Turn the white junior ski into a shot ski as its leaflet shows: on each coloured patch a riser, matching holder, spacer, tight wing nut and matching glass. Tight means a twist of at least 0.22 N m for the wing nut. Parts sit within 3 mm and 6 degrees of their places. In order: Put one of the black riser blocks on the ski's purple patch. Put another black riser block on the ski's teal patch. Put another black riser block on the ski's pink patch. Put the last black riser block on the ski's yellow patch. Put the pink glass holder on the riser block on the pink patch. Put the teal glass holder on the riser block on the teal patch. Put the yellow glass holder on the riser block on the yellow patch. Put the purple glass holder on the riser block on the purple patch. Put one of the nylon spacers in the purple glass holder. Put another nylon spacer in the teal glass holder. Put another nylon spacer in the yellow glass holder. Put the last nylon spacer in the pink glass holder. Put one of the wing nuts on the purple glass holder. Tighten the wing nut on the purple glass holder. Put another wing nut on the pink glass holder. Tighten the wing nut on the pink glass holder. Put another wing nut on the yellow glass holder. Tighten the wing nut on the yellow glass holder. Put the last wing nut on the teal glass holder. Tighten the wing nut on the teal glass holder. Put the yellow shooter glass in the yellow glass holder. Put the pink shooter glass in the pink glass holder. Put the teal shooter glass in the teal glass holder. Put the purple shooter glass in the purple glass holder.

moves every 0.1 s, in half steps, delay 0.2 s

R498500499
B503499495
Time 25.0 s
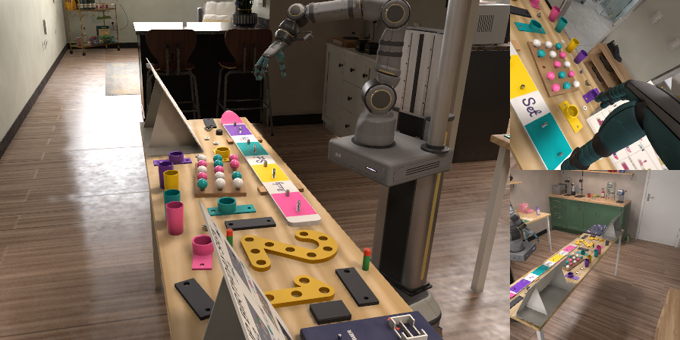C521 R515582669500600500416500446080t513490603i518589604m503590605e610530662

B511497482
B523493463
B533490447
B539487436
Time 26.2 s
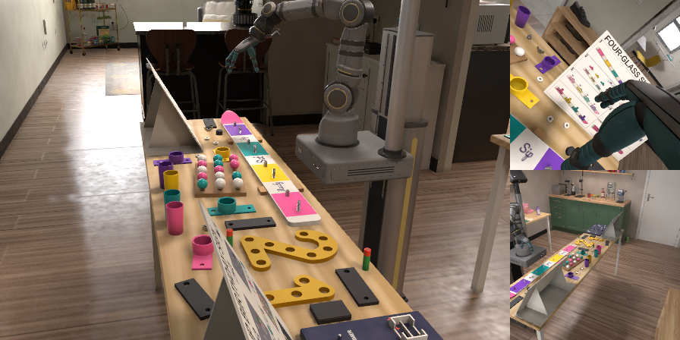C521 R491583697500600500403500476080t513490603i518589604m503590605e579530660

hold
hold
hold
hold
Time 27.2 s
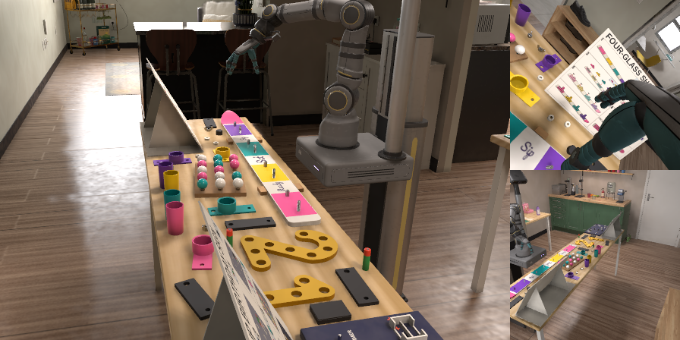C521 R491586697500600500403500475080t513490603i518589604m503590605e579533660

R500554500e500556500
R500536500e502548500
hold
R498506500
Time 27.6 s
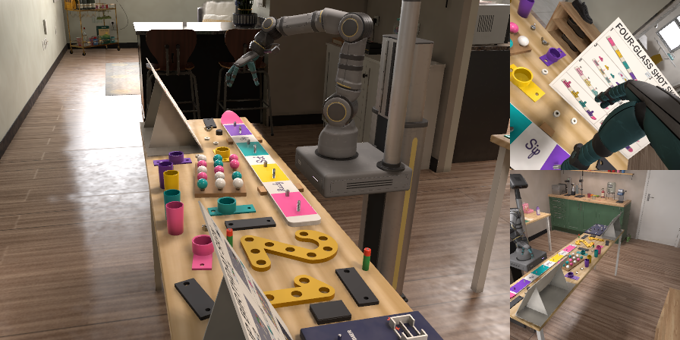C521 R491596697500600500403500475080t513490603i518589604m503590605e579543661

hold
hold
R497506476500494500500t500502501i500498501m500497500
R498510450500486500500t500508501i500492501m500492500
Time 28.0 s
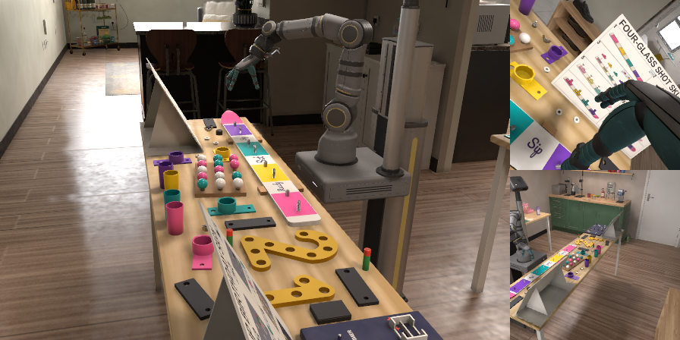C521 R491598697500600500403500475080t513490603i518589604m503590605e579546660

R496518414500476500500t500511501i500489501m500488500
R497522390500470500500t500512500i500488500m500488500
R497526372500466500500t500512500i500489500m500488500
R498526362500464500500t500503500i500499500m500499500
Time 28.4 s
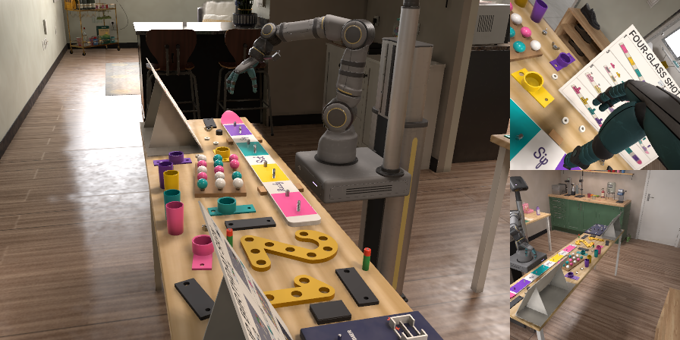C521 R491600688500600500405500468069t513498605i518579606m503580605e581547660

R496528358498462500500t500513500i500492500m500495500
R496526358498462500500t500504500i500496500m500496500
R496528358498462500500t500509500m500496500
R498528358498462500500t501518497i500489499m500492499
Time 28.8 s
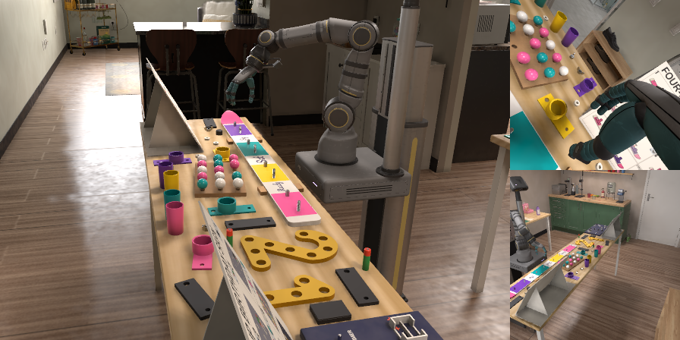C521 R490604666500600500414500449050t513509605i518571606m503573605e585547659

R498528358498462500500t500498500i500500499m500499500
R498528358498462500500i500502500
R496528358498462500500
R496528358498462500500m500501500
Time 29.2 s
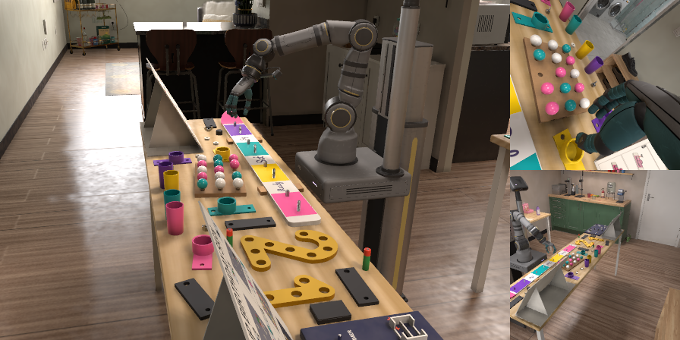C521 R490609643500600500427500432036t513518604i518565605m503568605e584547660

R498528358498462500500
R498526358498462500500
R498528358498462500500
R500528358498462500500
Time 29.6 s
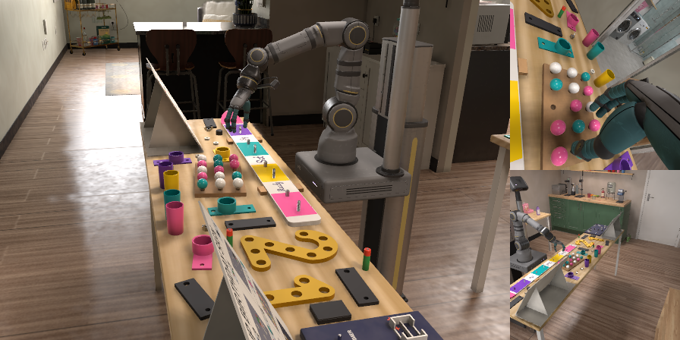C521 R489613620500600500443500418047t513510605i518569605m503569605e577546660

R500528358498462502500
R502526360498462502500
R502526360498462502500
R504526360498462500500
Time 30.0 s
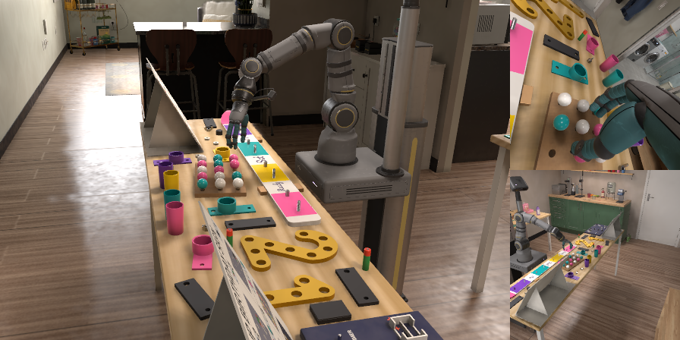C521 R489618596500600500462500408047t513510605i518569605m503569605e564547657

R506528358498462500500
R510528357498462500500
R514528359498464500500
R520528361498464500500
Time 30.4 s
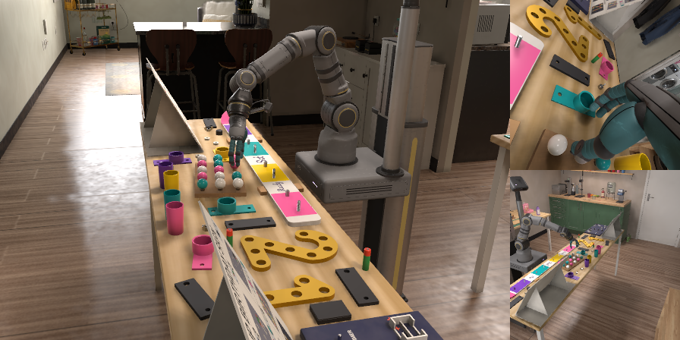C521 R490622573500600500482500402047t513510605i518569605m503569605e549551651

R524528363498464500500
R528530365498462502500
R529534377496464502500
R525538393496468502500
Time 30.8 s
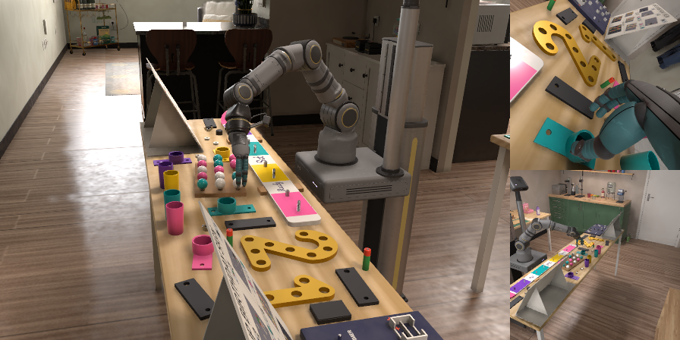C521 R494627550501600500503500400047t513510605i518569605m503569605e537561639

R519542421498476500500
R510542450498484500500
R505530474
R502516490498496500500
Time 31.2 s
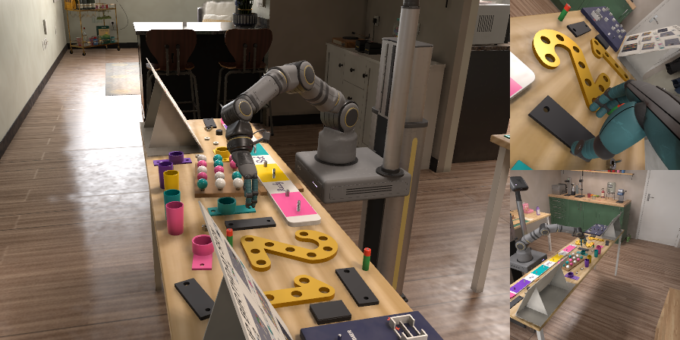C521 R498633533501600499521499402047t513510605i518569605m503569605e532575625

hold
R498500502
hold
hold
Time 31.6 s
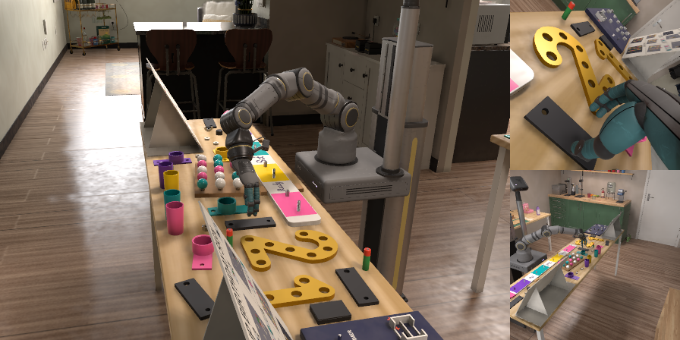C521 R498636531501600498523498403047t513510605i518569605m503569605e531579622

hold
hold
R496496504
hold
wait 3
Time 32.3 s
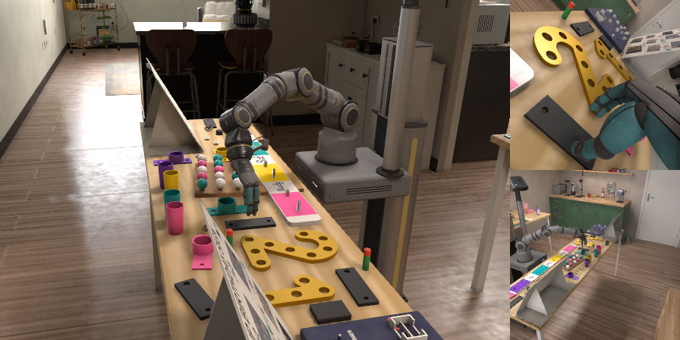C521 R498636531501600498523498403047t513510605i518569605m503569605e531579622

R504514502
R506528500
R506542500
R504546500500498500500
R502542502
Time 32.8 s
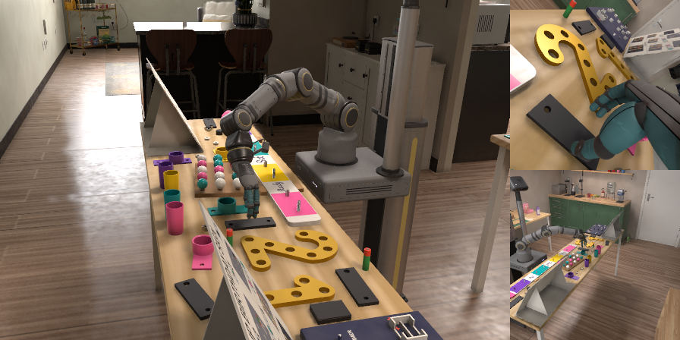C521 R498639531501600498523498403047t513510605i518569605m503569605e531579622

R500534502t500503500i500497500m500497500
R500522502t500506500i500495500m500495500
Rm500495500
R500504502t500505500i500495500m500495500
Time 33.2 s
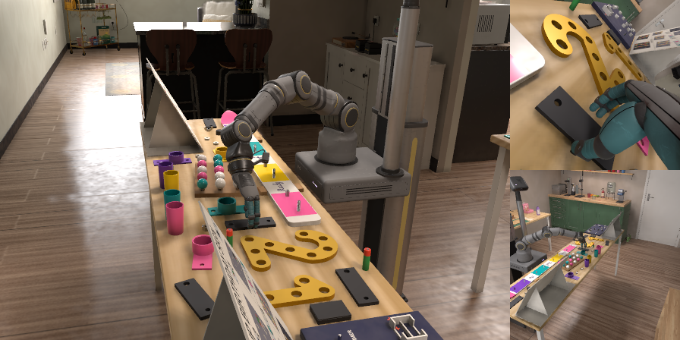C521 R499645531501600498524498403045t513510605i518568605m503568605e529582621

Rt500501500i500499500m500499500
Rt500506499i500496499m500498499
Rt501512498i500492499m500497499
Rt501516497i500490498m500495499
hold
R500486502500502500500t501515497i499489498m500494499
R500464504500506500500
R499434516500512500500
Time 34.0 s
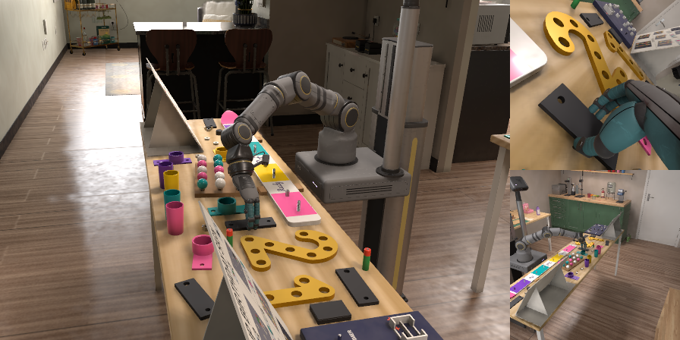C521 R499646531501600498524498403037t513514604i518564605m503565605e529582621

R496408538500520500500
R493404570500526500500
R490416601500530500500
R489442625500530500500
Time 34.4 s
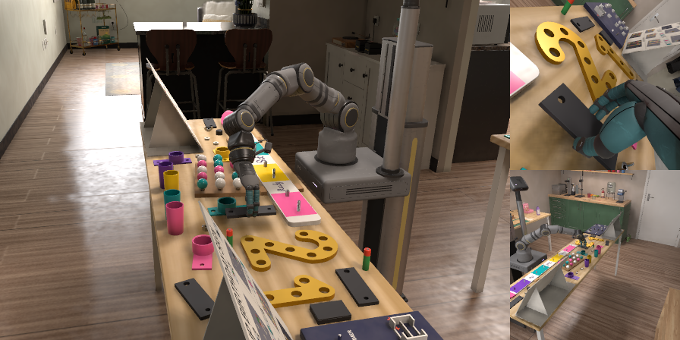C521 R499636534500600498517498401037t513514604i517564605m503564605e531576624

R488464639500532500500
R488482647500532500500
R488492649502532500500
R488498651502532498500
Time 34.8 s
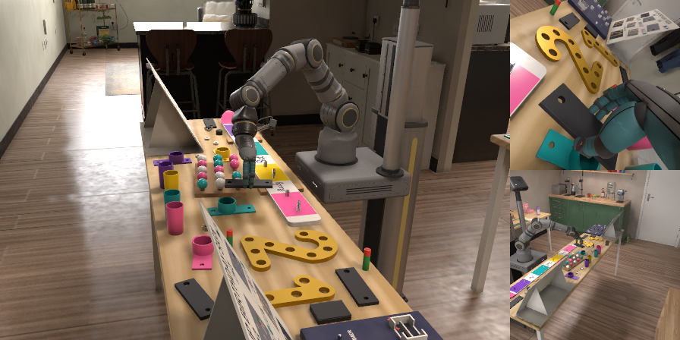C521 R497627553500600498500498400037t513514604i517564605m503564605e538560639

R488500649502532498500
R486500649502532498500
R486500649502532500500
R486500649502530500500
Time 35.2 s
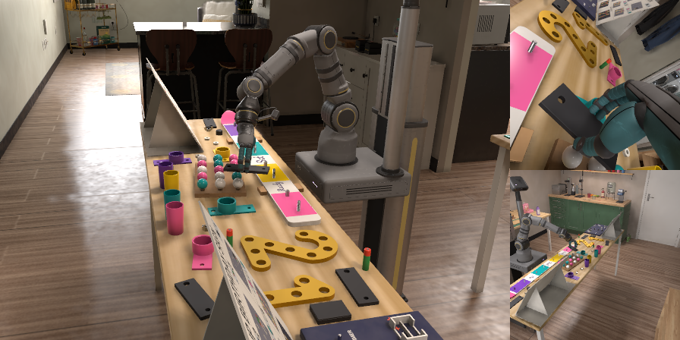C521 R496626577500600498481498402037t513514604i517564605m503564605e550551651

R486500649500530500500
R486500649500532498500
R486500647500532498500
R486500647502532498500
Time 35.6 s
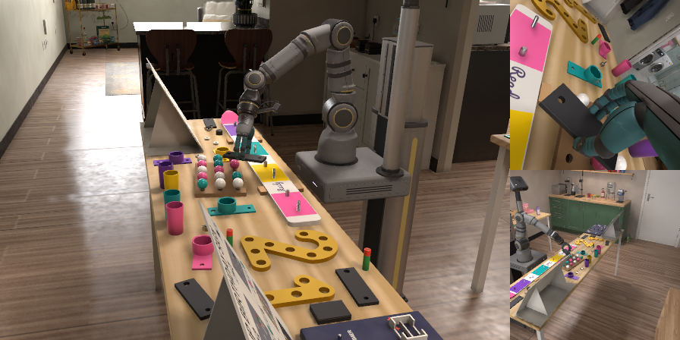C521 R494626601499600498464498407037t513514604i517564605m503564605e563547657

R486498647502532500500
R486498649502532500500
R486498649502532500500
R486500649502532500500
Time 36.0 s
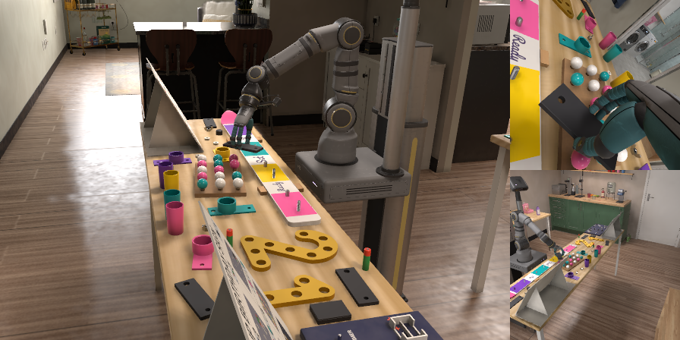C521 R492626625499600498448498415037t513514604i517564605m503564605e572546659

R486500649502532498500
R484500649500532500500
R484500649500532500500
R486500647500532500500
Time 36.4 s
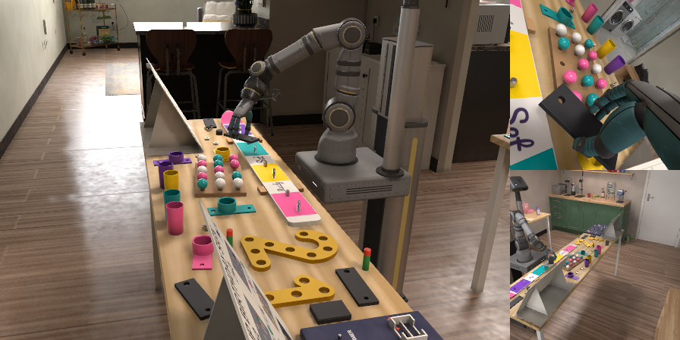C521 R490626648499600498433498425037t513514604i517564605m503564605e576546660

R486500647502532498500
R486500647502532498500
R486500647502532500500
R486500649502532500500
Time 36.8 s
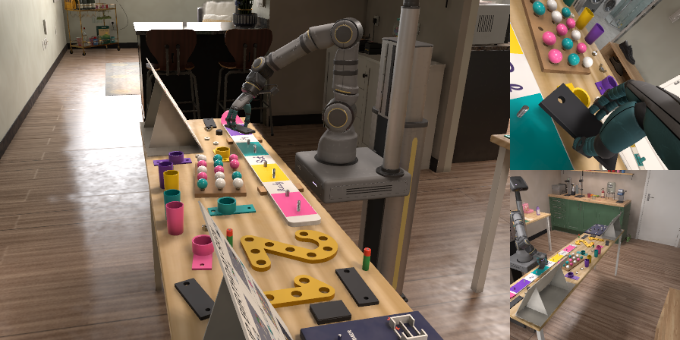C521 R489626672499600498421498439037t513514604i517564605m503564605e573546662

R488500647502532500500
R488504647502532500500
R488506645502532500500
R488512639500532500500
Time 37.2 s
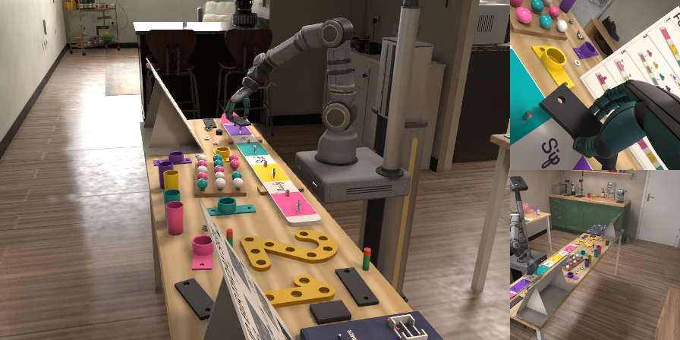C521 R487626696499600499411498454037t513514604i517564605m503564605e565546666

R487520627500530500500t500515498i501490499
R490532599500524500500
R493542566502518500500
R495540534
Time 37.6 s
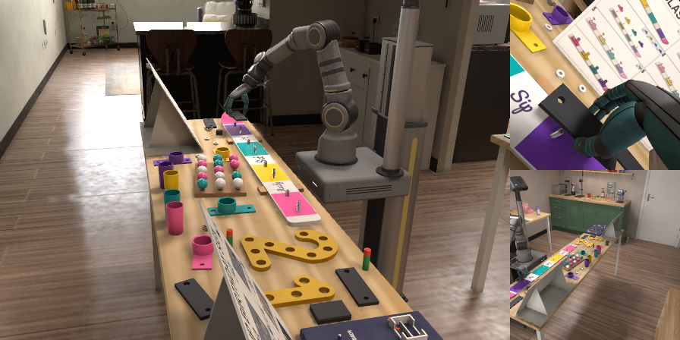C521 R485629718499600499405498470037t512514604i518564605m503564605e556549674

R499526514
hold
hold
hold
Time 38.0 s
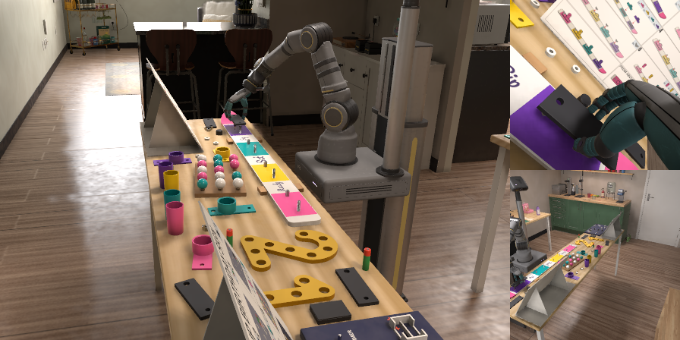C521 R485634725499600499403499475037t512514605i519563606m503564605e551552678

R498500498
Rt502516497i499491498
hold
R500500498
R500502496
hold
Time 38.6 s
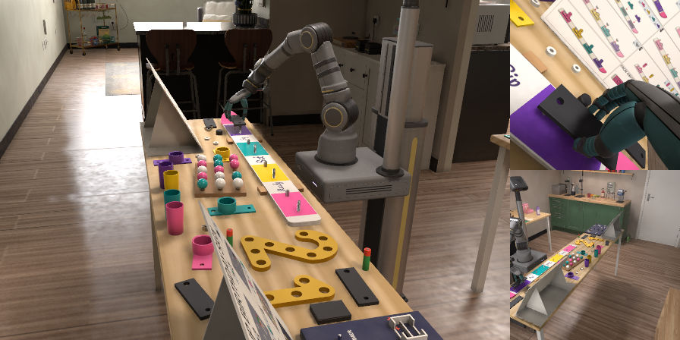C521 R485635725499600500403498475037t512514605i518563605m503564605e551552678

hold
hold
R500498502500502500500
R502498504500504500500
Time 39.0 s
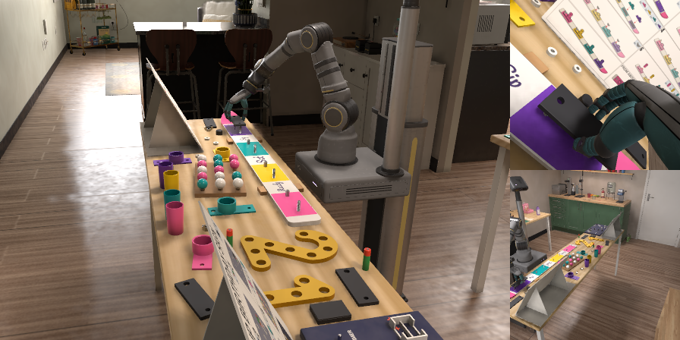C521 R485635724499600500403498475037t512514605i518564605m503564605e551552678

R502500504
R502504502
R500508500
R500512500
R500514500
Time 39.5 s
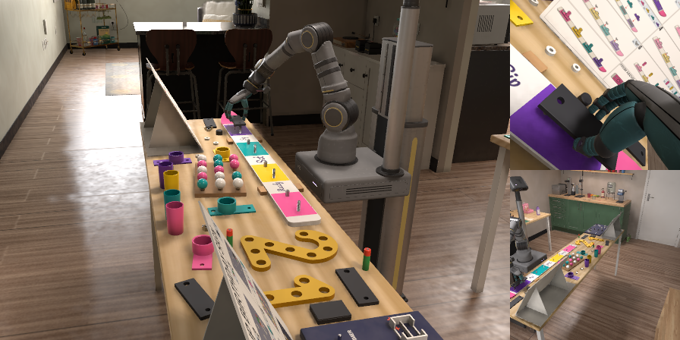C521 R485635725498600500403498477037t512514605i518564605m503564605e551552678

R500518500e500504510
R500522498
R500524498
R498524500
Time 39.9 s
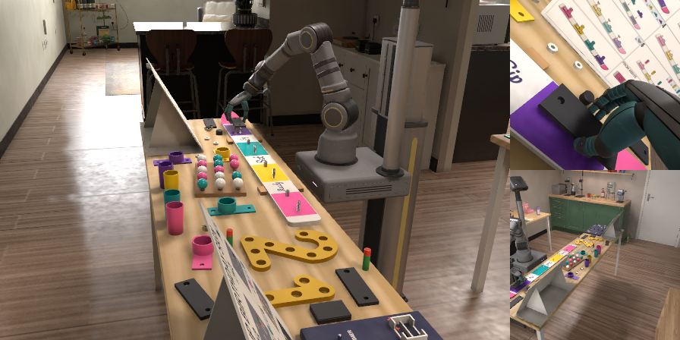C521 R485637725498600500403498477037t512514605i518564605m503564605e550552679

R498524500
R498520500
R500516500
hold
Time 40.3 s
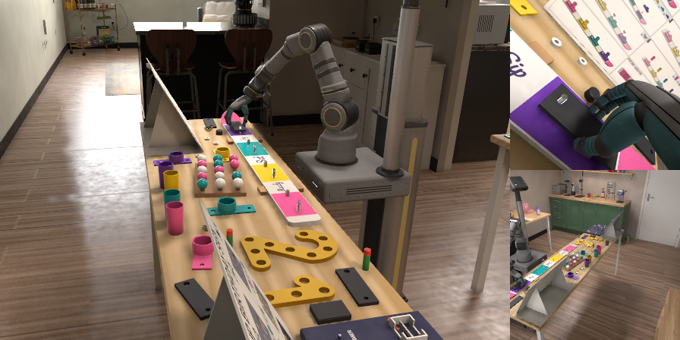C521 R485641725499600500403498477037t512514605i518564605m503564605e550553681

hold
R498502500
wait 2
Rt502512498i499493499m500496499
R498500498500498500500t501504500i500498500m500499500
